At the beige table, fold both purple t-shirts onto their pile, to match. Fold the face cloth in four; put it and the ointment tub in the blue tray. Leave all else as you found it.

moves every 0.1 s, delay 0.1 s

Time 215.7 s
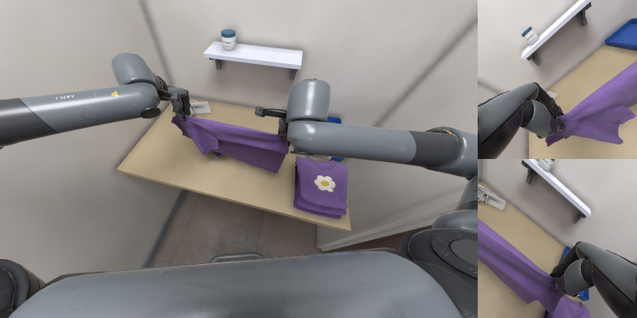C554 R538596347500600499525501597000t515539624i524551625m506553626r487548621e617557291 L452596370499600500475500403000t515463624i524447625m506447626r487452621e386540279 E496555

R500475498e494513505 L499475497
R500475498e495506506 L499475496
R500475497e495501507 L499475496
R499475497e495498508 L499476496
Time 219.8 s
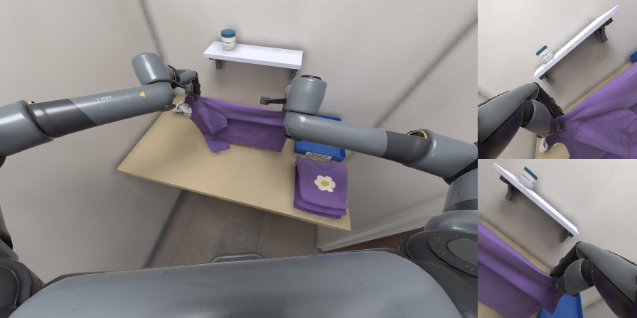C554 R545595374507596526524473593000t515539624i524551625m506553626r487548621e614564293 L459595397507596526476527407000t515463624i524447626m506447626r487452621e394550291 E496555

R504516514504500499500 L504516514503500498500e507512506
R504516514504500500500e498506501 L504515514503500499500e509512506
R504516514503500500500 L504516514504500499500e509515507
R504515514503500499500 L504516514504500499500
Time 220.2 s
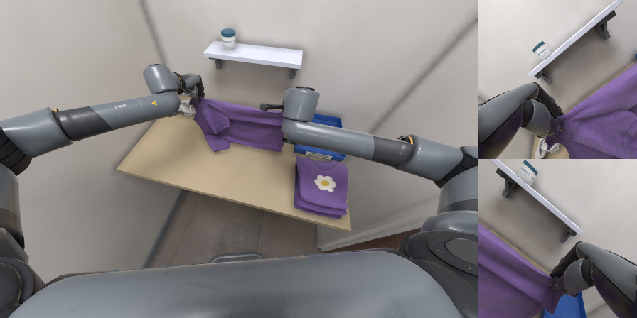C555 R546601380508595531523468592000t515539624i524551625m506553626r487548621e614566293 L461601402508595530476531408000t515463624i524447626m506447626r487452621e397554294 E496555

R503516514504500499500 L503516514504499499500
R503516514504500499500 L503516514504499499500
R504517513503500500500 L503517513504500499500
R503515512503500500500 L503515512503500499500
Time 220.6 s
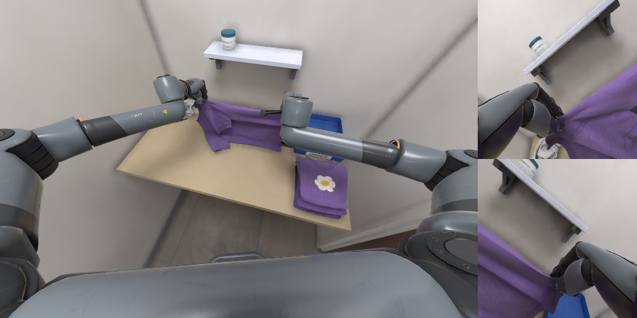C554 R548609387510593536523463590000t515539624i524551625m506553626r487548621e611571294 L463609409509593536477537410000t515463624i524447626m506447626r487452621e402563297 E496555

R503513510503500499500 L503512510503500499500
R502509507503500499500 L503509508
R502506505 L502506505502500499500
R501503503 L500503502
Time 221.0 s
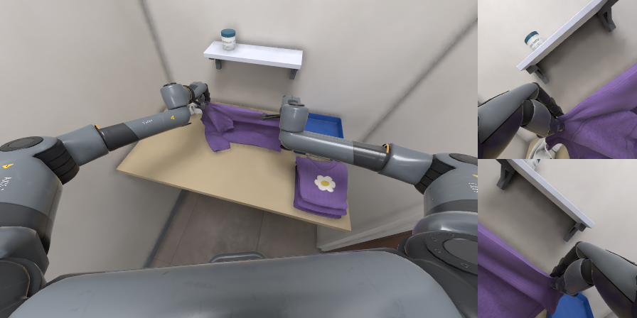C555 R549614391510591539523459589000t515539624i524551625m506553626r487548621e610573294 L464614414510592538477540411000t515463624i524447626m506447626r487452621e406568298 E496555

hold
L500499500
hold
hold
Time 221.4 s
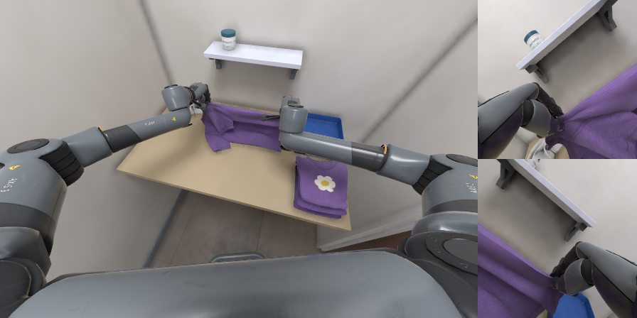C554 R549615392510591539523459588000t515539624i524551625m506553626r487548621e610574294 L464615414511591539477541411000t515463624i524447626m506447626r487452621e406569298 E496555

hold
hold
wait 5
R501501503501500500500 L501502503
R502504507 L502504507501500500500
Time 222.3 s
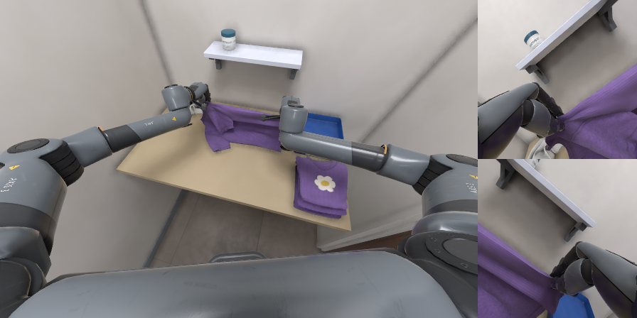C554 R549615392510591540523459588000t515539624i524551625m506553626r487548621e610574294 L464615414510591539477541411000t515463624i524447626m506447626r487452621e406569298 E496555

R503507510502500500500 L503507511502500500500
R504508513503500500500 L503509513503500499500
R504509513503500499500e496503503 L503508513504500499500
R504508510504500499500e496502503 L503508510504500499500
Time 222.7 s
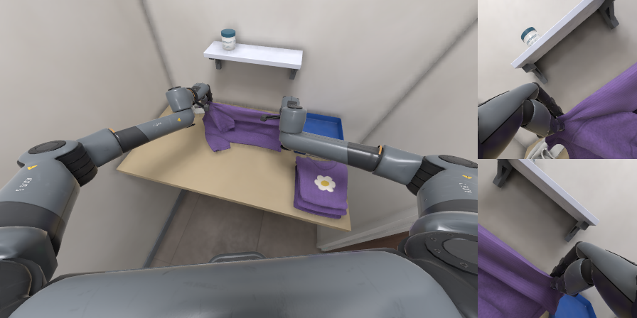C555 R551618397511590542523456587000t515539624i524551625m506553626r487548621e608575295 L465618419511590542478544413000t515463624i524447626m506447626r487452621e410572300 E496555

R502506506504500499500 L502507506504500499500
R501504502504500499500 L501503502504500499500
R500501497504500499500 L499501497503500499500
R498499491 L497499492503500500500
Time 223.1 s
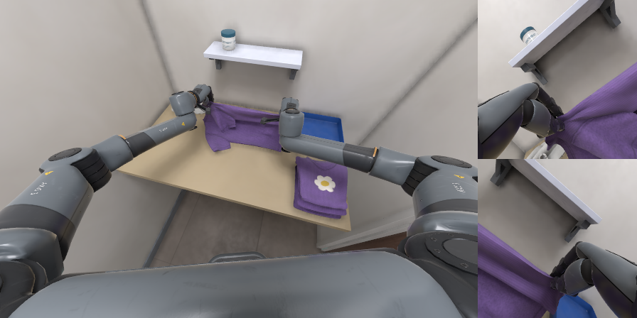C555 R551620399512587548522450584000t515539624i524551625m506553626r487548621e607577295 L466620421512587547478549415000t515463624i524447626m506447626r487452621e414579299 E496555

R496498486502500500500 L495497486503500500500
R496497483503500499500 L495496482503500499500
R495497482 L495498482502500499500
R495499482502500500500 L495499483502500499500
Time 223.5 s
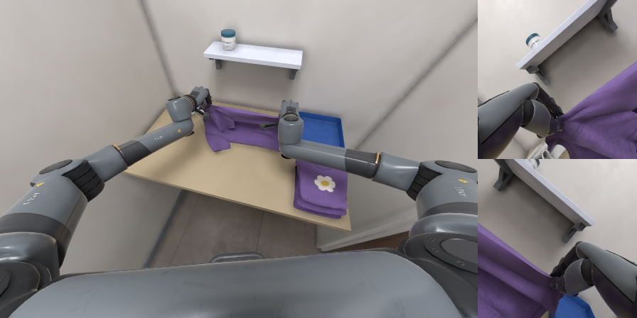C554 R550619393513585551521448582000t515539624i524551625m506553626r487548621e609578293 L464619415513585550478552417000t515463624i524447626m506447626r487452621e409583293 E496555

R496500484 L495500484e487504487
R497502484 L496502484501500500500e488502489
R496503485501501499500 L496502485501500500500
R496503485 L496503485
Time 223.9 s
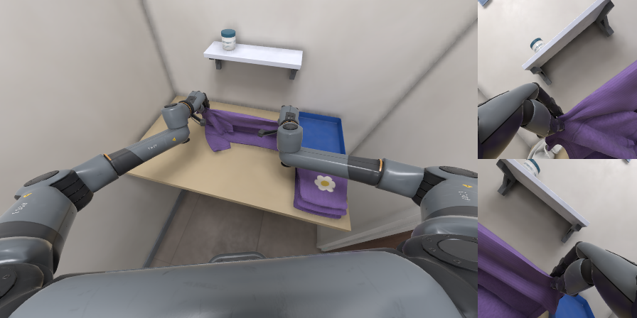C554 R548620386513584553521446581000t515539624i524551625m506553626r487548621e610579290 L462620408513584552479554418000t515463624i524447626m506447626r487452621e404584287 E496555

R496504485e502500497 L496504486
R496504486 L496505486
R497505488 L496505487501500500500
R497507488 L496507488
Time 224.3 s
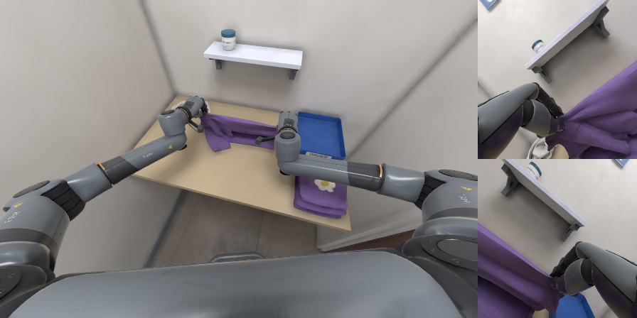C554 R546622380514584553521446581000t515539624i524551625m506553626r487548621e611580288 L460622402513584553479554419000t515463624i524447626m506447626r487452621e400587282 E496555

R497508488 L498508489
R497510489 L497510490
R497512490 L497512490
R498513490 L498513490
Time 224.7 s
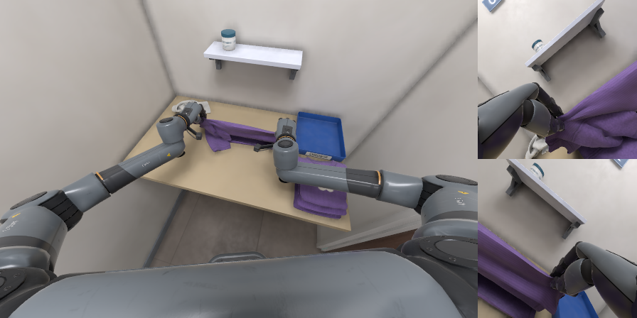C554 R545626375514584553521446581000t515539624i524551625m506553626r487548621e611582287 L459626397513584553479554419000t515463624i524447626m506447626r487452621e399590278 E496555

R498513491 L498512491
R498512492 L498513492
R498513492 L498513492
R498513493e499503499 L497513493
